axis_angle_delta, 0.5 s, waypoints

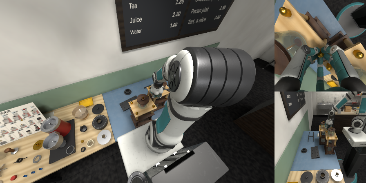R 365 -190 333, 12 -17 -98, 12 98 -16, 15, tips 0 -15 146, 15 -5 146, 9 13 146, -9 12 145, -14 -4 146. Base. Head -25 52. Camera 9 154 972, 56 -26 -79, -42 -91 0

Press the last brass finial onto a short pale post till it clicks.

position: 0.0 0.0 -1.2; gripper: 0.0; thumb: 0.0 1.7 -1.0; index: -2.3 0.7 -1.5; middle: -1.3 -2.4 -1.8; ring: 1.2 -1.7 -1.2; little: 2.3 0.7 -1.5
base: 0.0 -0.1 0.0
